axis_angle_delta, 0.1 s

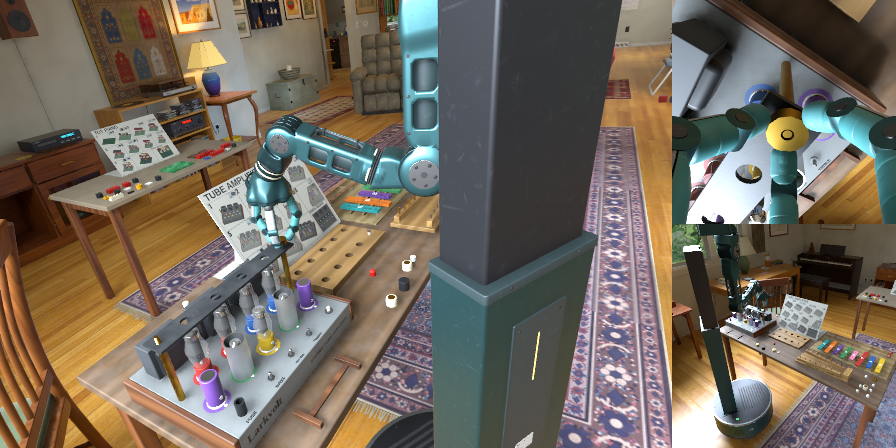R 315 217 210, 0 0 -100, -84 -54 0, 25, tips 0 -19 153, 19 11 153, -18 10 153. Base. Camera -458 447 627, 80 -39 -45, -49 -86 -12

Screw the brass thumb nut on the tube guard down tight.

position: 0.0 0.0 0.0; gripper: 0.9; thumb: 0.0 0.6 -0.1; index: -0.3 -0.2 -0.2; middle: 0.6 -0.3 -0.2
base: 0.0 0.0 0.0
